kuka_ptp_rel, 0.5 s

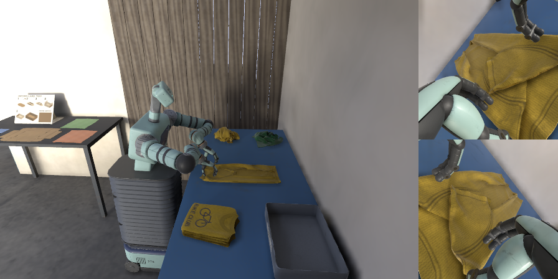R joints 93 61 -89 141 68 -94 128, 422 -104 43, 1 0 -100, 98 18 1, 42, tips 13 12 104, 18 67 105, 3 67 106. L joints 74 41 -67 134 80 -127 135, 418 43 43, 1 0 -100, -99 14 -1, 42, tips 13 -12 104, 17 -66 105, 3 -67 106. Torso joints 165. Base. Camera 566 -1331 848, -10 90 -42, 99 10 -2

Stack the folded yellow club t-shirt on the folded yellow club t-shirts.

R: PTP_REL {A1 -3.53, A2 -1.96, A3 -3.24, A4 -1.45, A5 -7.25, A6 -1.37, A7 4.28}
R: GRIP(42.7)
L: PTP_REL {A1 -3.93, A2 -0.90, A3 -2.24, A4 -2.02, A5 -8.47, A6 1.88, A7 -0.97}
L: GRIP(42.0)
